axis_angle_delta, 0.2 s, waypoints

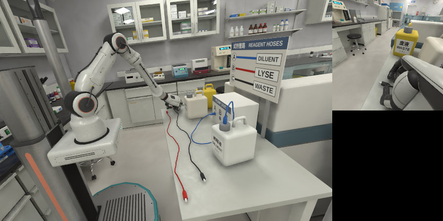R 589 466 12, 2 50 -87, 100 -6 -1, 14, tips 24 42 155, 25 91 156, 9 62 105, -14 57 94, -30 56 85. Base. Camera 370 -725 495, 11 92 -38, 98 -17 -11

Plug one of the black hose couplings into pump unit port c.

position: 0.0 0.2 -0.5; rotation: 0.87 0.07 -0.49 0.1; gripper: 1.3; thumb: 0.0 0.0 0.0; index: 0.0 0.0 0.0; middle: 0.0 0.1 0.0; ring: 0.0 0.0 0.0; little: 0.0 0.0 0.0
base: 0.0 0.0 0.0
